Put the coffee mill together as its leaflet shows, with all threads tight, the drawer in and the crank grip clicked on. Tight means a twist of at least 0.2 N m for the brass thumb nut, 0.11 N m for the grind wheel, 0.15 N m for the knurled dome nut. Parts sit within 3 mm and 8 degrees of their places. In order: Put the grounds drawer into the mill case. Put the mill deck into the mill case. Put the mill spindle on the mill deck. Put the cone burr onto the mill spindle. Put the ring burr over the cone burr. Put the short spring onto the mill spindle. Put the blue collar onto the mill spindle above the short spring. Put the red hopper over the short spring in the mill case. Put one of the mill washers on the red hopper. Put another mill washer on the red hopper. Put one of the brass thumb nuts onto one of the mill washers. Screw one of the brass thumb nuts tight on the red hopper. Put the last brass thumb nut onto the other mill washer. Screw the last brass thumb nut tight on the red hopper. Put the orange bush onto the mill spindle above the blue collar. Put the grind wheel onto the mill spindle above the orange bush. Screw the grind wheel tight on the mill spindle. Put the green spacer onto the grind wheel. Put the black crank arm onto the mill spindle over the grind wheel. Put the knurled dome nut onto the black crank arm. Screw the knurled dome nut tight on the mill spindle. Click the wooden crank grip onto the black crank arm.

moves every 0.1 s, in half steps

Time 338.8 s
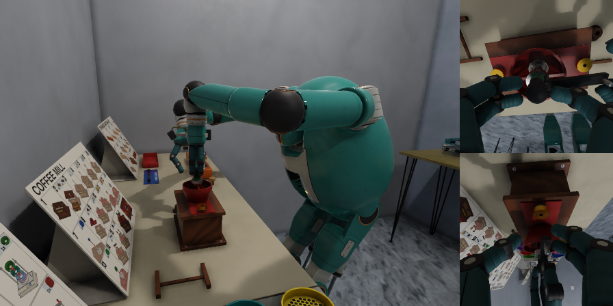C513 R468567467518579441596499528038t500472645i512527646m488527647e481533571 L476563444501600495481505598030t500524630i512477630m488477631e526511392

L502500500500392500500
L502502500502392500500
L500500500502392500500
L500500500500392500500
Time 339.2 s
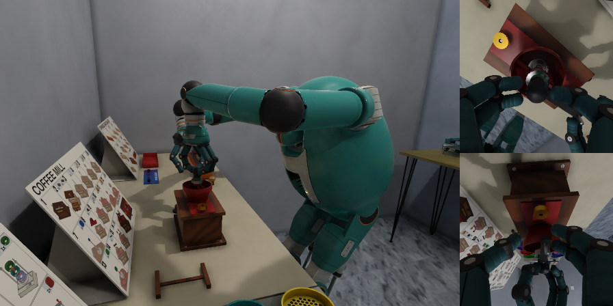C513 R468567467518579441596499528038t500472645i512527646m488527646e481533571 L476563444505600498416505554030t500524630i512477630m488477631e526511392

L500500500500392500500
L500502500500392500500
L500500500500394500500
L500500500500392500500
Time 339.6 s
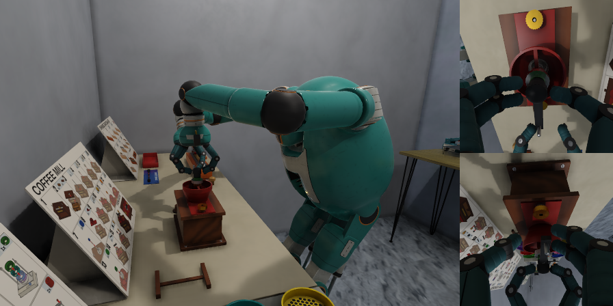C513 R468567467518579441596499528038t500472645i512527646m488527647e481533571 L476563444505600501403506476030t500524630i512477630m488477631e527512391

L500500500500392500500
L500500500500392500500
L500500500500394502500
L500500500500392502500e508494492
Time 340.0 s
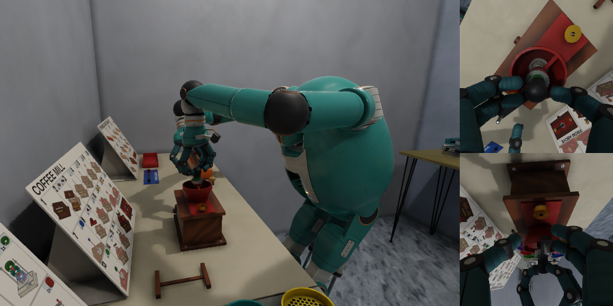C513 R468567467518579441596499528038t500472645i512527646m488527647e481533571 L476563444503600504442505419030t500524630i512477630m488477631e528512389

L500500500502390500500
L500500500502392500500
L500504500500400500500
L498500500500436500500
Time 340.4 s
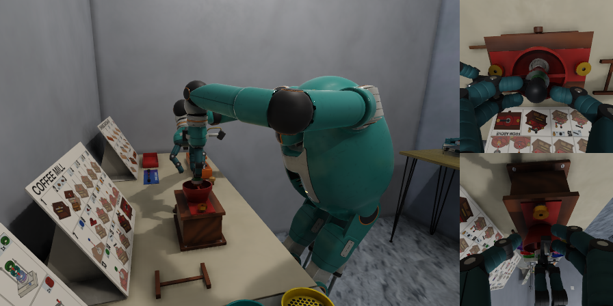C513 R468567467518579441596499528038t500472645i512527646m488527646e481533571 L476563444499600505527505404030t500524630i512477630m488477631e530511388

hold
L500500500
hold
hold
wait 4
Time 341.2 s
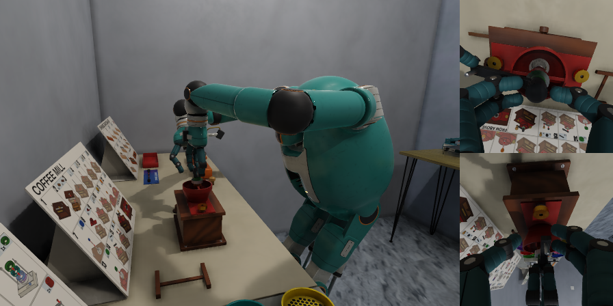C513 R468567467518579441596499528038t500472645i512527646m488527647e481533571 L476563444498600505536505407030t500524630i512477630m488477631e530511388

L500500502t500494499i500505500m500506499
hold
Lt500495500i500505500m500505500
L500500500t500502500i500505500m500505500
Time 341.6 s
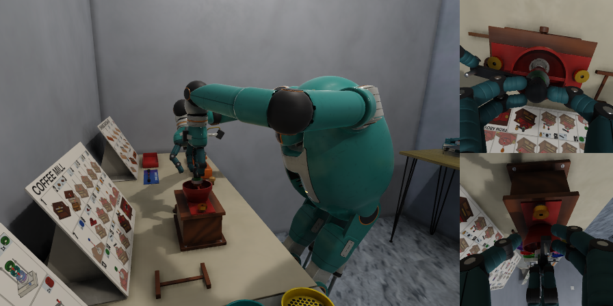C513 R468567467518579441596499528038t500472645i512527646m488527647e481533571 L476563444498600505536505407021t500520630i512482630m488483631e530511388

Li500505500m500505500
Li500505500m500505500
Li500505500m500505500
Li500505500m500505500
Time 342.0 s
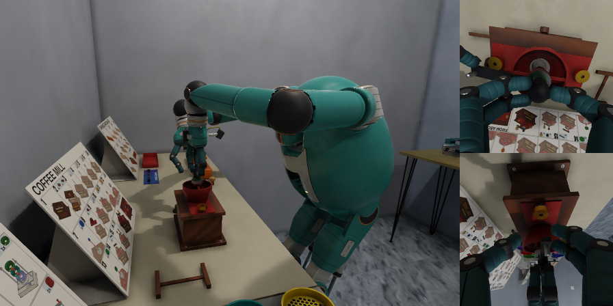C513 R468567467518579441596499528038t500472645i512527646m488527647e481533571 L476563445498600505536505407018t500523630i512487631m488488631e530511388

Lt500494498i500502499m500502499
Lt500485493i500507495m500507495
Lt500479488i500512491m500513491
Lt500479487i500515490m500516489
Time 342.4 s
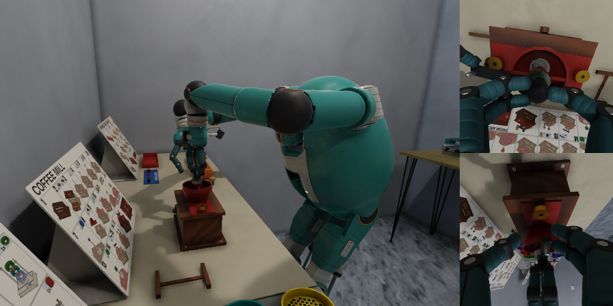C513 R468567467518579441596499528038t500472645i512527646m488527647e481533571 L476563445498600505536505407016t500520629i512487631m488487631e530511388

L500500498500524500500t500479487i500518489m500518488
L500500498500566500500
L500500500500598500500
L500500500498608500500
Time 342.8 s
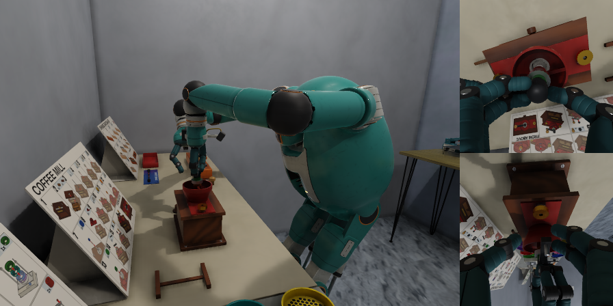C513 R468567467518579441596499528038t500472645i512527646m488527647e481533571 L476563444501600506484506401016t500520629i512486631m488487631e529512388

L500500500498608500500
L500500500498608500500
L500500500498608500500
L500500500500608500500
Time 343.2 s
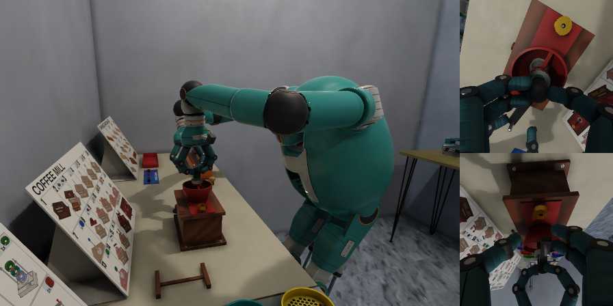C513 R468567467518579441596499528038t500472645i512527646m488527646e481533571 L477563444504600503417505444016t500520629i512486631m488487631e528512390

L500500500500610500500
L498500500498608500500
L498500501498608500500
L498500501500608500500
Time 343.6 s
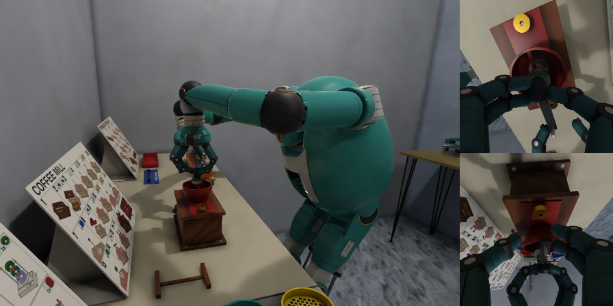C513 R468567467518579441596500528038t500472645i512527646m488527647e481533571 L477563444506600499403506522016t500520629i512486631m488487631e527512392

L498500501500610500500
L498500501500610502500
L500500502500610502500
L500500502500608500500
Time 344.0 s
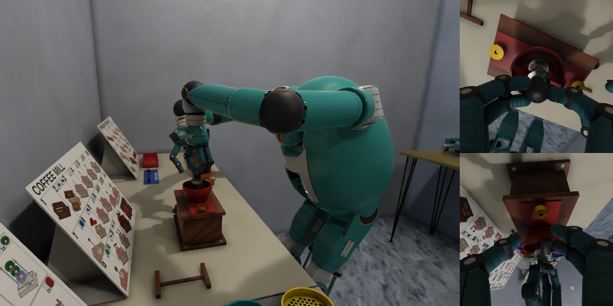C513 R468567467518579441596499528038t500472645i512527646m488527646e481533571 L477563444503600496441505580016t500520629i512486631m488487631e526512392

L498500501500610500500
L498500501500610500500
L500500502500608500500
L499500504500610500500
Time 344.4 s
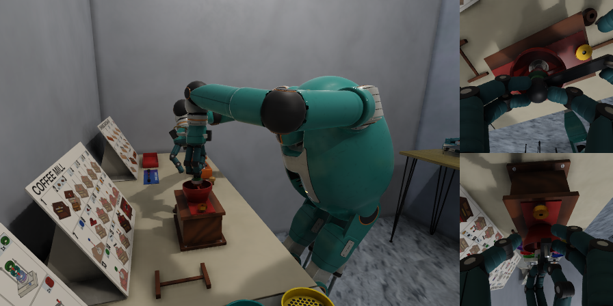C513 R468567467518579441596499528038t500472645i512527646m488527647e481533571 L476563444499600495528505596016t500520629i512486631m488487631e527511391

L500500502500610500500
L500500502500608500500e506492491
L500500502500608500500
L500500502500608500500
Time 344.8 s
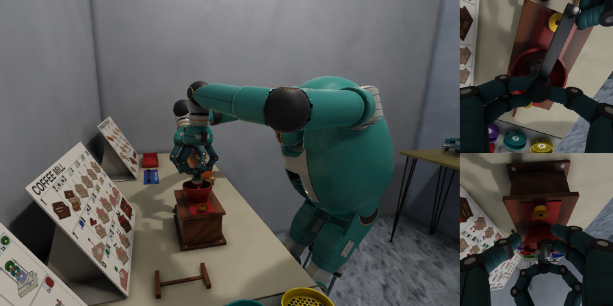C513 R468567467518579441596499528038t500472645i512527646m488527647e481533571 L476563444495600498589505545016t500520629i512486631m488487631e528510389

L500500502500608500500
L500500502499610498500
L500500500499610498500
L500500500500608500500
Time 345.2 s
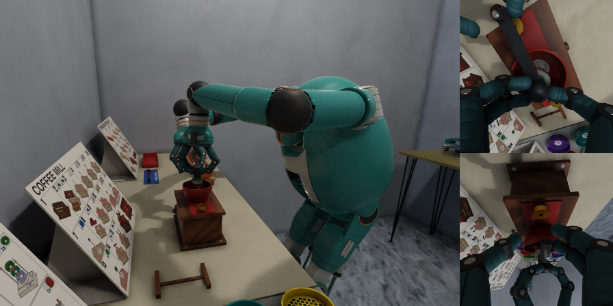C513 R468567467518579441596499528038t500472645i512527646m488527647e481533571 L476563444495600502594505466016t500520629i512486631m488487631e529511388

L500500500500584500500
L502500500500542500500
hold
Lt500480488i500519488m500519487
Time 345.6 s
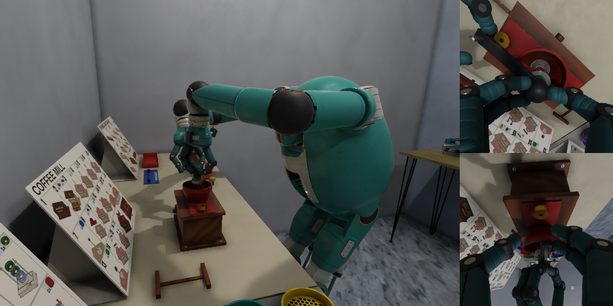C513 R468567467518579441596499528038t500472645i512527646m488527647e481533571 L476563444495600504580506440016t500520629i512486631m488487631e530511388

hold
L500500500498502500500t500489495i500510495m500510495
L500500500498504500500t500499500i500501500m500501500
L500500500500500500500t500502500i500499500m500499500
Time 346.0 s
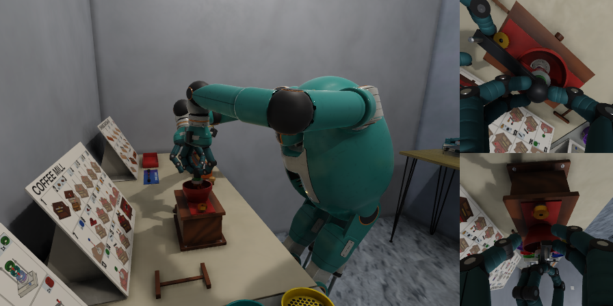C513 R468567467518579441596499528038t500472645i512527646m488527647e481533571 L476563444496600503579505439017t500521630i512486631m488487632e530511388

L500502500500494500500t500503500i500497500m500497500
L500502500500470500500t500504500i500496500m500496500
L500500500500432500500t500507500i500491499m500490499
L500498500502404500500t500503499m500492499
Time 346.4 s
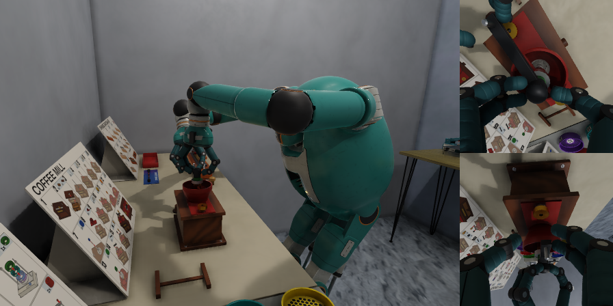C513 R468567467518579441596499528038t500472645i512527646m488527647e481533571 L476564444495600501595505471029t500526630i512480631m488480631e530511388

L500500500502396500500t500500499i500495499
L500500500500392500500t500498500m500499500
L500500500500390500500
L500500500502390500500e494492507
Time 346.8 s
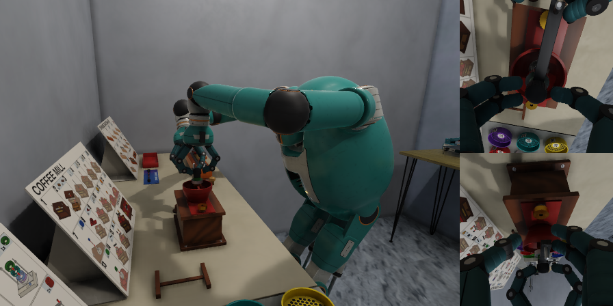C513 R468567467518579441596499528038t500472645i512527646m488527647e481533571 L476564444496600497587505549031t500525629i512477630m488477631e528511389

L500500500501392502500t500499500
L499498498500392502500
L500500500500392500500
L500500500500392500500
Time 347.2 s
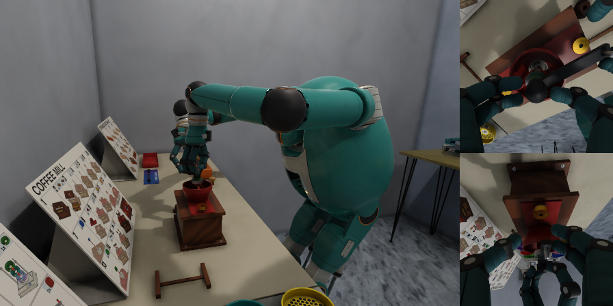C513 R468567467518579441596499528038t500472645i512527646m488527647e481533571 L476563444499600495524505597030t500524629i512477630m488477631e527510391

L500500500502390500500
L500500500502390500500
L502502500500392500500
L500500500500392500500
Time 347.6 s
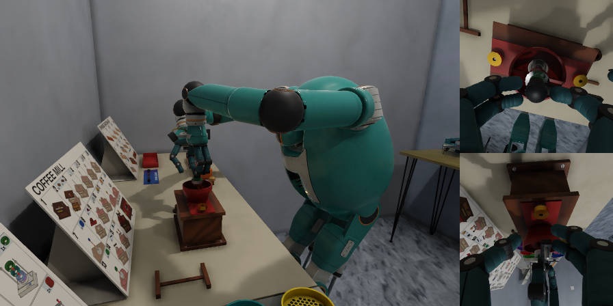C513 R468567467518579441596499528038t500472645i512527646m488527647e481533571 L476564444503600496446505584030t500524629i512477630m488477631e526511392

L500500500500392500500
L500500500500392500500
L500500500500392500500
L500500500500392502500
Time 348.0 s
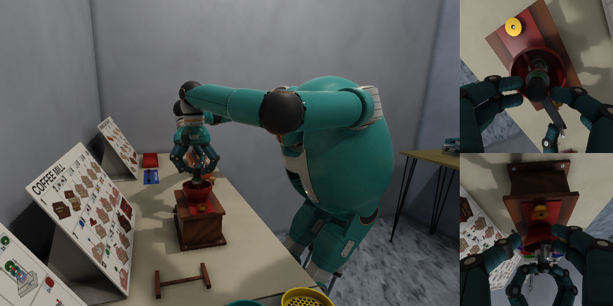C513 R468567467518579441596499528038t500472645i512527646m488527647e481533571 L476563444506600499402506517030t500524629i512477630m488477631e526512392

L500500500500390502500e506494493
L500500500502392500500
L500500500502390500500
L500502500500390500500
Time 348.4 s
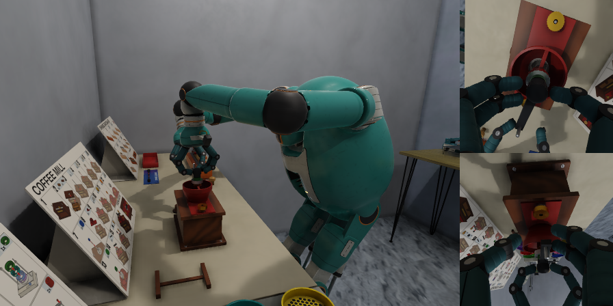C513 R468567467518579441596499528038t500472645i512527646m488527647e481533571 L476564444504600503420505440030t500524629i512477630m488477631e528512390

L500500500500392500500
L500500500500392500500
L500500500500390500500
L500500500502390500500
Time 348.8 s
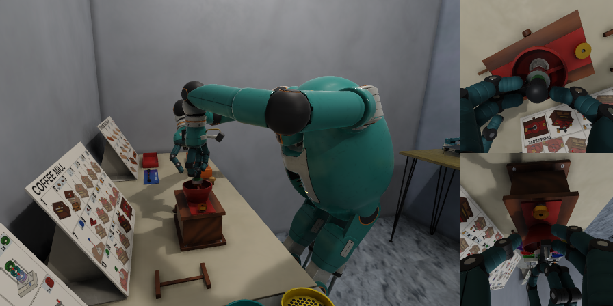C513 R468567467518579441596499528038t500472645i512527646m488527647e481533571 L476564444501600505489505401030t500524629i512477630m488477631e529512389

L500500500501390502500
L500500500500416500500
L500500500500458500500
hold
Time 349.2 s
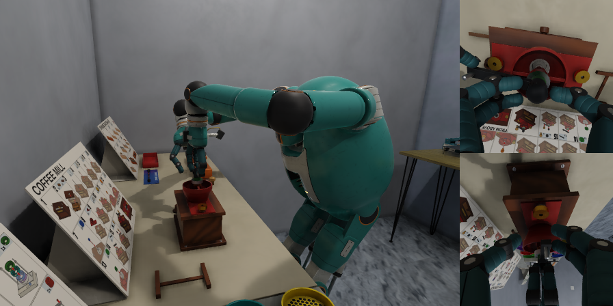C513 R468567467518579441596499528038t500472645i512527646m488527647e481533571 L476564444498600505537505407030t500524629i512477630m488477631e530512388

hold
Lt500496500i500504500m500504500
Lt500495500i500505500m500505500
Lm500505500
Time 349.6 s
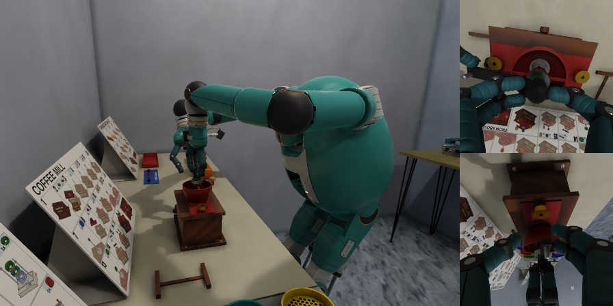C513 R468567467518579441596499528038t500472645i512527646m488527647e481533571 L476564444498600505537505407023t500521629i512480630m488481631e530512388

Lt500502500i500505500m500505500
Li500505500m500505500
Li500505500m500505500
Li500505500m500505500
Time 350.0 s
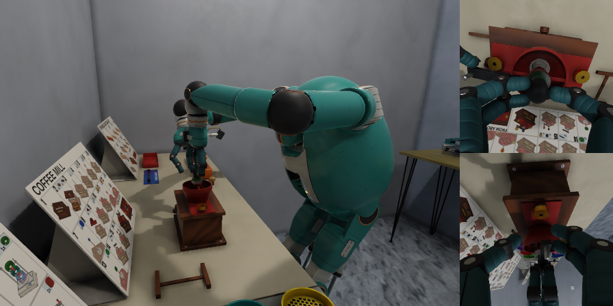C513 R468567467518579441596499528038t500472645i512527646m488527647e481533571 L476564444498600505537505407020t500523629i512486630m488486631e530512388

Li500505500m500505500
Li500505500m500500499
Lt500494498i500502499m500503498
Lt500485494i500507496m500509495
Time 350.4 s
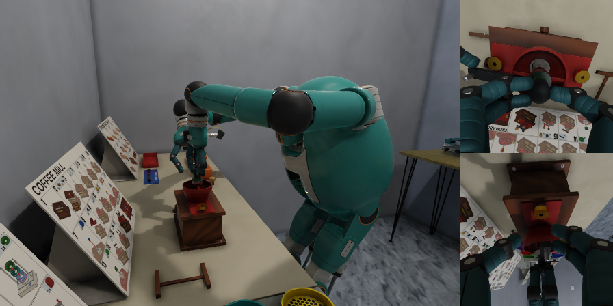C513 R468567467518579441596499528038t500472645i512527646m488527647e481533571 L476564444498600505537505407017t500523629i512488631m488488631e530512388

Lt500482491i500510493m500512493
L500500500500508500500t500484492i500511493
L500500500500546500500t500484492i500513493m500515493
L500500500498586500500
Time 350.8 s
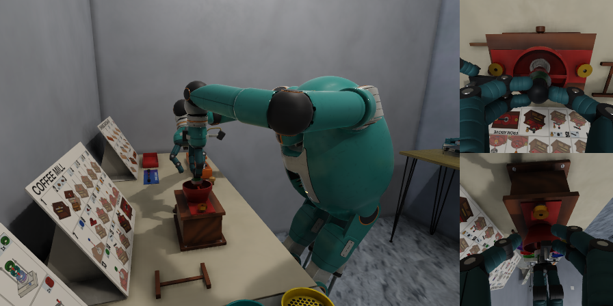C513 R468567467518579441596499528038t500472645i512527646m488527647e481533571 L476563445499600505514506401016t500521630i512488631m488487631e530512388

L500500498498604500500i500513492m500515492
L500502498499608498500t500482490i500514491m500516491
L499502498499608498500t500480488i500516489m500518489
L498502500498608500500t500479486i500518488m500519488
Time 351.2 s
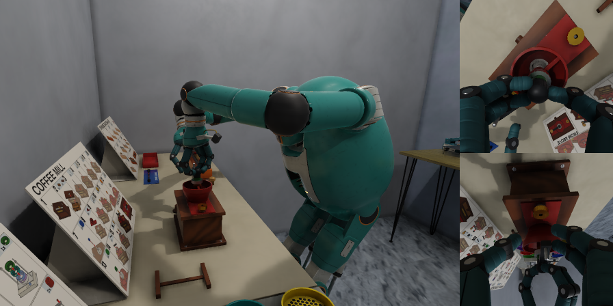C513 R468567467518579441596500528038t500472645i512527646m488527647e481533571 L477563444504600504438506422016t500521630i512488631m488487631e528512389

L498502500500610500500
L498502500500610500500
L498502501498608501500t500479487
L498502501498608501500
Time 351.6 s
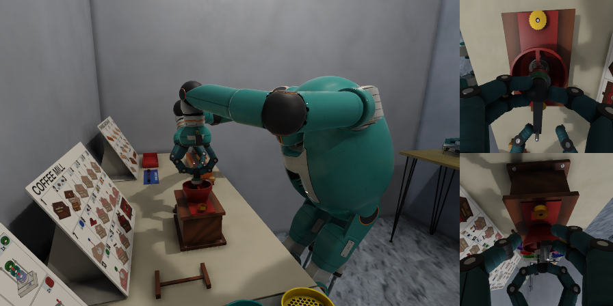C513 R468567466518579441596500528038t500472645i512527646m488527647e481533571 L477563444505600500401505491016t500520630i512488631m488487631e527512391

L498502501500610500500
L498502501500610500500
L497502503500610502500
L497502503500610502500e497490503
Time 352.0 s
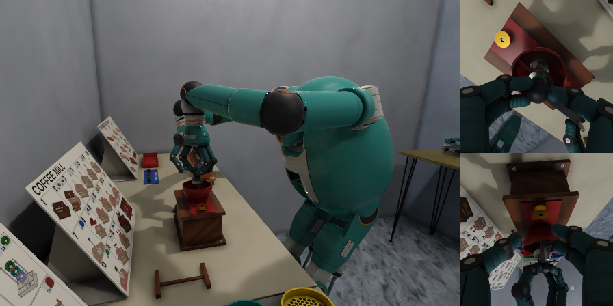C513 R468567466518579441596499528038t500472645i512527646m488527647e481533571 L477564444504600497426505567016t500520630i512488631m488487631e526512392

L497502503500610500500
L497502503500610500500
L499502504500608502500
L499502504500610502500
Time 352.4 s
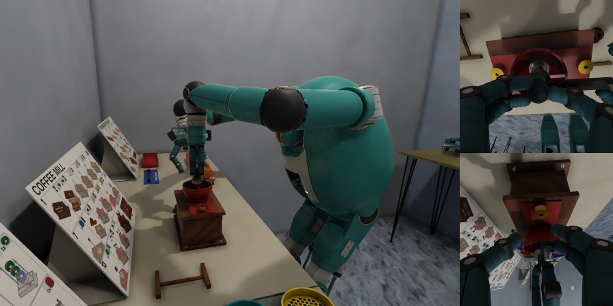C513 R468567466518579441596499528038t500472645i512527646m488527647e481533571 L476564444500600495498505600016t500520630i512488631m488487631e527511392

L499502504500610500500
L499502504500608500500
L499502504500610500500
L501502502500610500500
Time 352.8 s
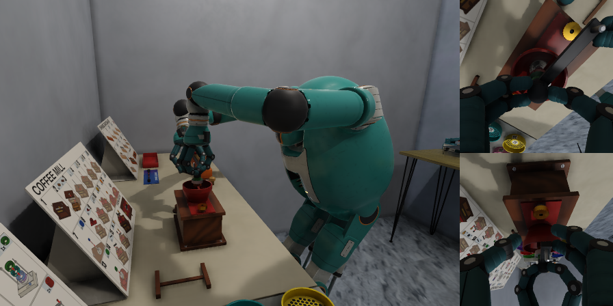C513 R468567467518579441596499528038t500472645i512527646m488527647e481533571 L476564444496600496571506570016t500520630i512488631m488487631e528511390

L501502502500610498500
L500502502500610498500
L500502502500610500500
L502502500500608500500
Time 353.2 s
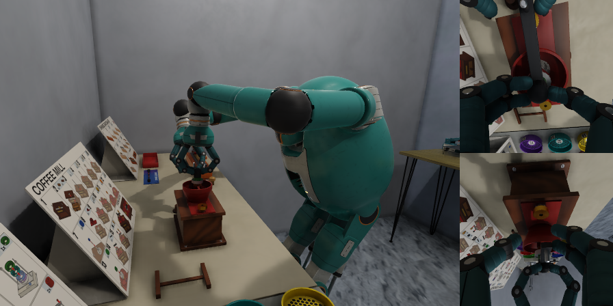C513 R468567467518579441596499528038t500472645i512527646m488527647e481533571 L476564444495600500600506505016t500520630i512488631m488487631e529511389

L502502500500608498500
L500502500500602498500
L500502500500564500500
hold
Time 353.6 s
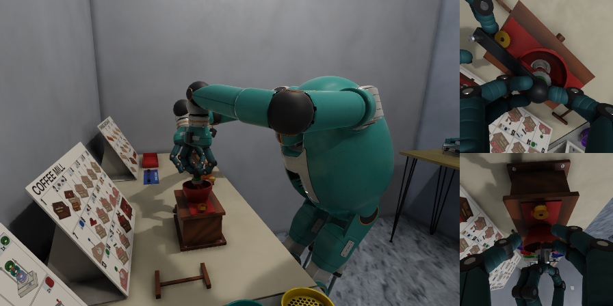C513 R468567467518579441596499528038t500472645i512527646m488527647e481533571 L476564444495600504581506441016t500520630i512488631m488487631e530512388

hold
hold
L500502500499504498500t500489494i500510494m500510495
Lt500500501i500501500m500501500
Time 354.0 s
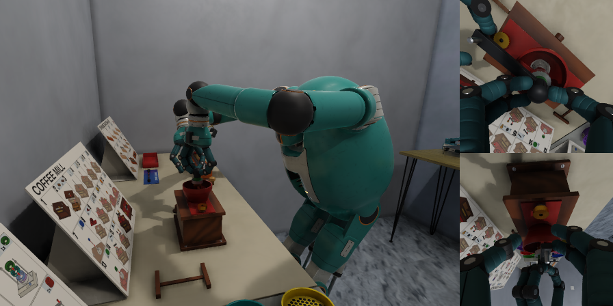C513 R468567467518579441596499528038t500472645i512527646m488527647e481533571 L476564445496600503579505439016t500521630i512488631m488487631e530512388

L500502498500498500500t500502500i500499500m500499500
L500502498500486500500t500503500i500497500m500497500
L500498500500458500500t500504499i500496500m500496500
L500494500500432500500t500507500i500489499m500490499
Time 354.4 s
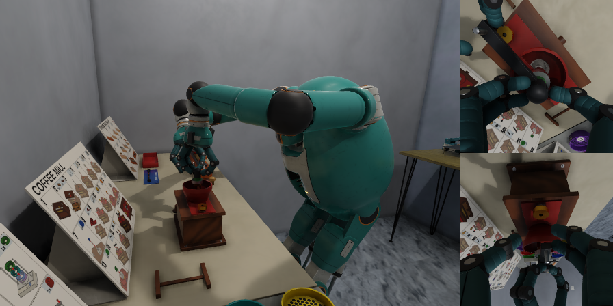C513 R468567467518579441596499528038t500472645i512527646m488527647e481533571 L476563444496600502591505458024t500525630i512484632m488483632e530512388

L500494500500418500500t500512500i500483499m500484499
L500498500500414500500t500508501
L500500500500412502500t500503501i500492500m500492500e497492503
L500500500501410502500
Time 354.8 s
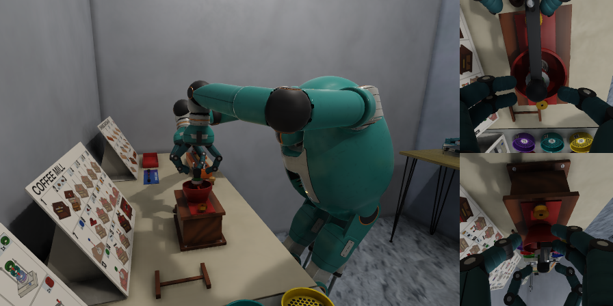C513 R468567467518579441596499528038t500472645i512527646m488527647e481533571 L476563444495600499599505513047t500534631i512470631m488470631e529511389

L500500500502412500500t500499499
L500504500500418500500
L498516500500448500500
L498530500
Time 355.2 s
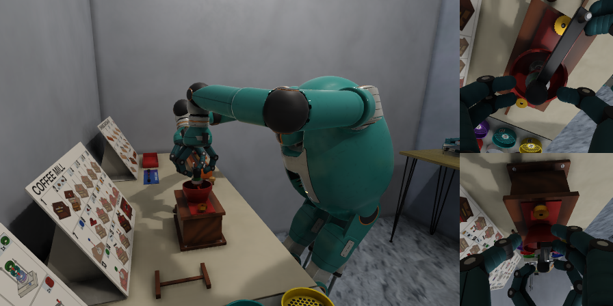C513 R468567467518579441596500528038t500472645i512527646m488527647e481533571 L476565444496600497576505564046t500532630i512469631m488469631e528511390

L500536500
L502534500
L500520500
hold
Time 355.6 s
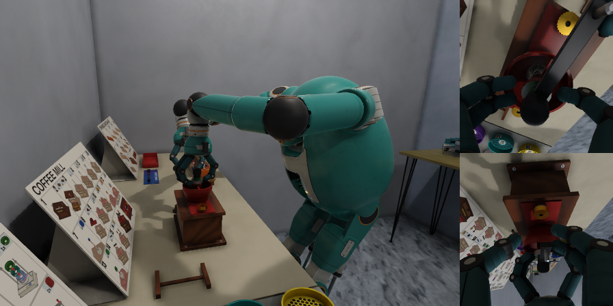C513 R468567467518579441596499528038t500472645i512527646m488527647e481533571 L476571444496600497577505564046t500532630i512469631m488469631e528514390

L500500500
hold
Lt500497500i500504500m500504500
Lt500496500i500505500m500505500
Lt500496500i500505500m500505500
Lt500495500i500505500m500505500
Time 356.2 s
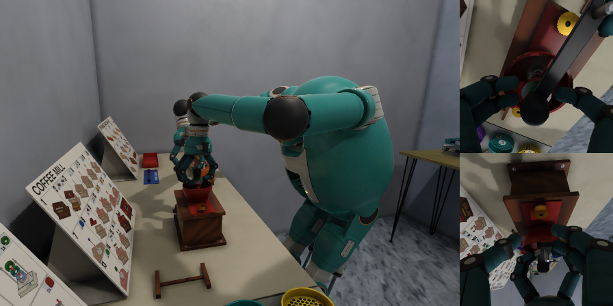C513 R468567467518579441596499528038t500472645i512527646m488527647e481533571 L476571444496600497577505564038t500529630i512474631m488473631e528514390

Lt500496500i500505500m500505500
Lt500496500i500505500m500505500
Lt500497500i500505500m500505500
Lt500497500i500505500m500505500
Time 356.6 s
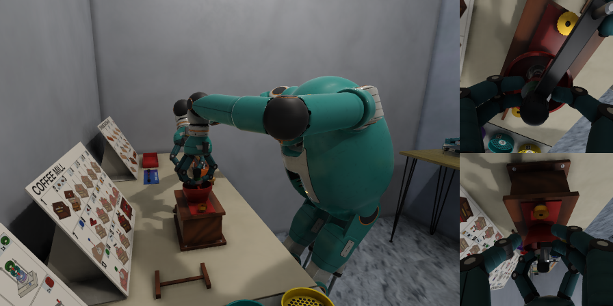C513 R468567467518579441596499528038t500472645i512527646m488527647e481533571 L476571444496600497577505564029t500525630i512479631m488479631e528514390

Lt500502500i500505500m500500499
Lt500494496i500505497m500506497
Lt500485492i500511494m500512494
Lt500482490i500513492m500514493
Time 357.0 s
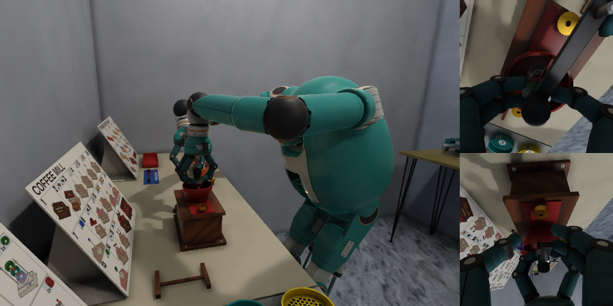C513 R468567467518579441596499528038t500472645i512527646m488527647e481533571 L476571444496600497577505564025t500524629i512482630m488481630e528515390

L500500500500504500500i500512493
L500498500500528500500t500482491i500515493m500515493
L500498500500556500500
L500498500500570500500m500516493
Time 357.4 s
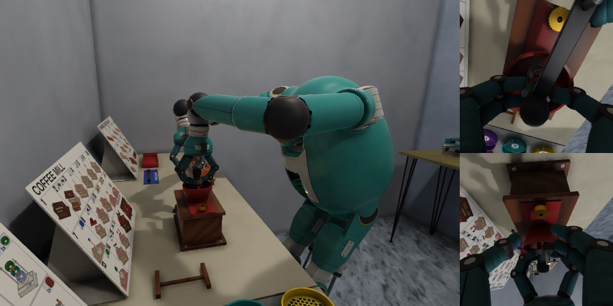C513 R468567467518579441596499528038t500472645i512527646m488528647e481533571 L476571444496600498588505547023t500522629i512482630m488481630e529514389

Rm500498500 L500498502500572500500t500481489i500517491m500517492
L500500502500570500500
Rm500496500 L500500500500566500500
Rm500495499 L500498500500544500500
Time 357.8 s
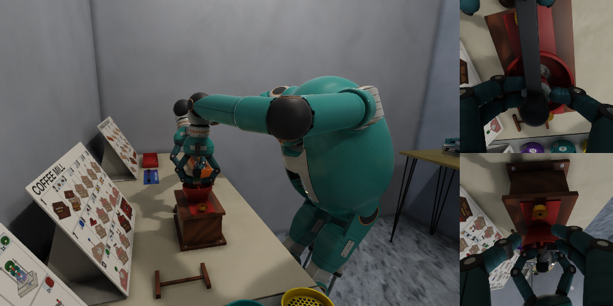C513 R468567467518579441596499528041t500472645i512527646m488533648e481533571 L476571444495600501600505497023t500522629i512482630m488481630e530514388

Rm500492498
Rm500491498 Li500514493
hold
Rm500491498 Lt500485492i500510495m500514493
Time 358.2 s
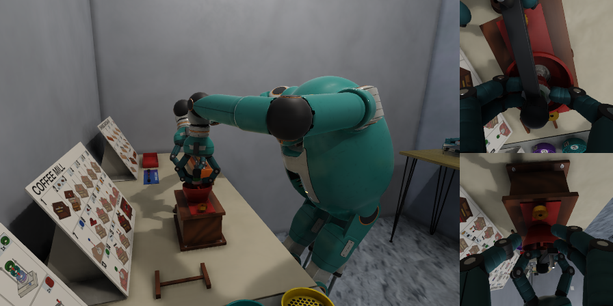C513 R468567467518579441596500528039t500472645i512527646m488530647e481533571 L476571444495600501599505490022t500522629i512485630m488481631e530514388

Rm500491498 Lt500495498i500504498m500505498
Rm500491498 Lt500501500i500499500m500499500
Rm500491498 Lt500502500i500498500m500498500
Lt500502500i500497500m500497500
